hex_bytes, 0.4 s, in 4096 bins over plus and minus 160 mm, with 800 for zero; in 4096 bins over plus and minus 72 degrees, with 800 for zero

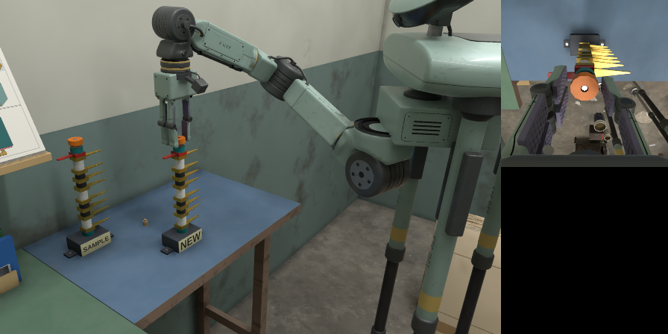R -158 318 936, 0 100 0, 59 0 81, 39. Base. Camera 608, 1 39 92, 100 -3 0

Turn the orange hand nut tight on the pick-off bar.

8008047FC8007FE800D8F800800800
